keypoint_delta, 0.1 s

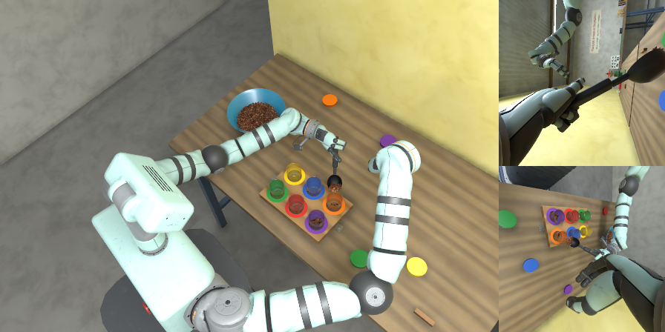R 248 964 577, 60 77 24, -74 41 53, 26, tips 13 20 104, 17 59 105, 4 59 105. L 171 1101 756, 87 48 -12, -25 63 73, 0, tips 55 -81 67, 19 -34 51, 4 -36 46. Base. Camera 1292, -11 83 54, 99 13 0

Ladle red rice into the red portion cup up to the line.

R499500500498501503504498498t500500500m500500500 L505495464501497516500503512t499500501i501498497m500496498 B500500500
